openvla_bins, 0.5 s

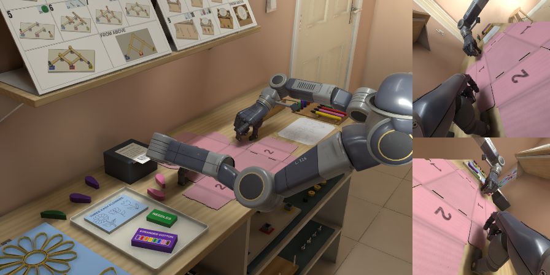R 133 15 1614, -31 89 33, -66 5 -75, 30, tips 16 16 107, 16 78 108, 6 44 74, -10 40 66, -22 39 60. L -44 115 1402, 0 72 69, -51 60 -62, 30, tips 16 -16 107, 16 -78 108, 6 -44 74, -10 -40 66, -22 -39 60. Base. Camera 727, 2 -90 -44

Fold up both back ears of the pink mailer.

121 127 119 127 139 135 83 128 127 128 128 128 128 128 128 128 128 128 128 128 128 128 139 112 128 128 128 128 84 129 129 128 128 128 128 128 128 128 128 128 128 128 128 128 128 128 128
